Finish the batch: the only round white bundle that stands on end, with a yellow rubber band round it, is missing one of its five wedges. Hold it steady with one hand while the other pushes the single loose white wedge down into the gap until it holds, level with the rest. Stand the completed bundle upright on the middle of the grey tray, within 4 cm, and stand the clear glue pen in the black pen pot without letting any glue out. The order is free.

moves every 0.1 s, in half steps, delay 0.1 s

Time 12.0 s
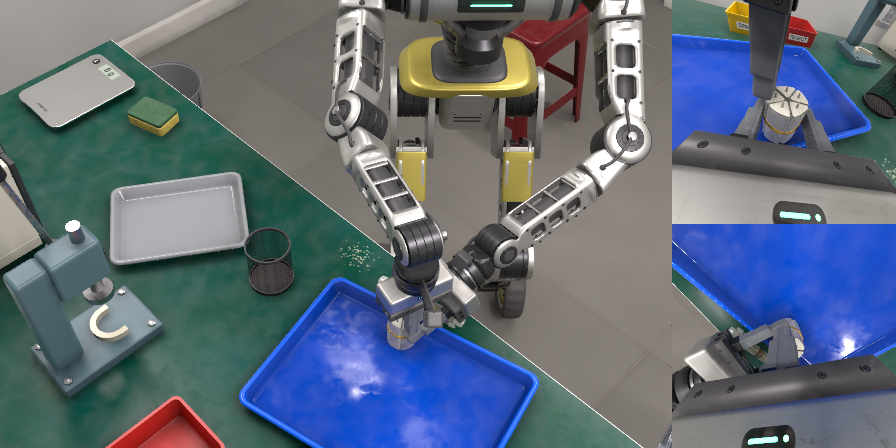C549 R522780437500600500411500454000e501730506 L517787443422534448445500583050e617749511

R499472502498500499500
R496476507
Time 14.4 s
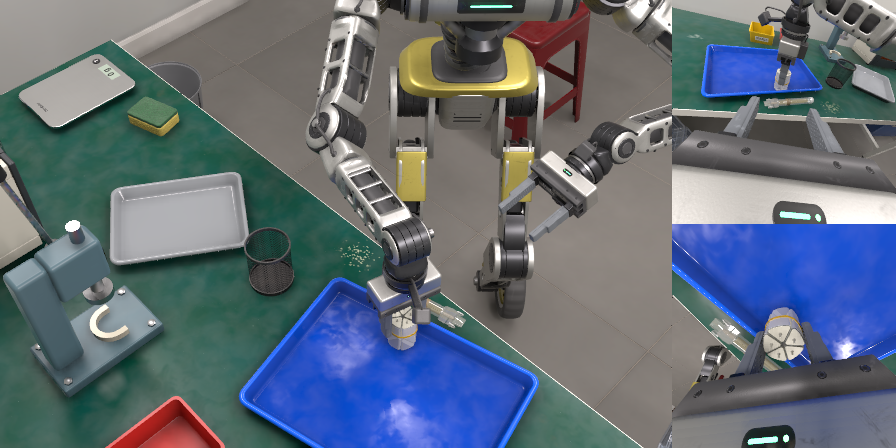C549 R519787444500600500411500454049e492739511 L567760476422534448445500583066e674741538

R500470500
R497440501
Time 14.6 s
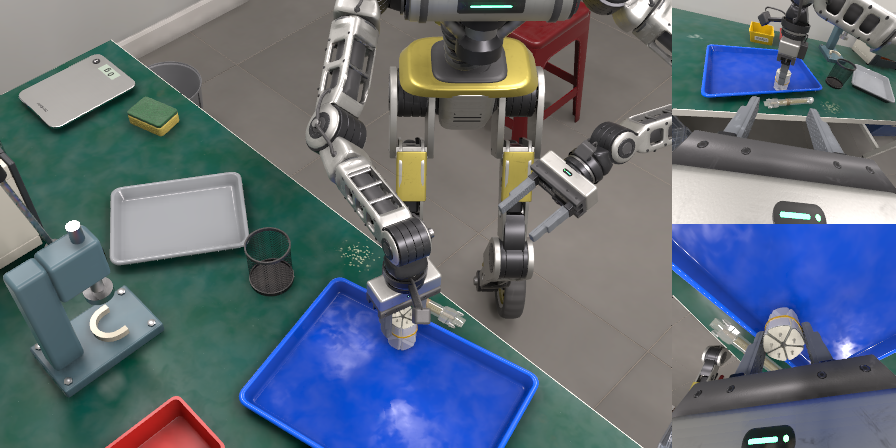C549 R519787444500600500411500454049e492739511 L567760476422534448445500583066e674741538

R478424513
R454428530e435476510
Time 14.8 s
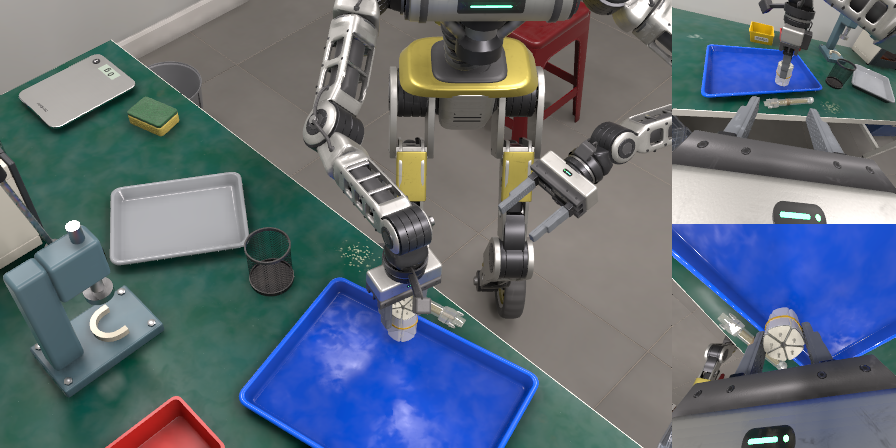C549 R518779444500600500411500454049e491737510 L567760476422534448445500583066e674741538

R431442544e406472522
R418456553e393468536
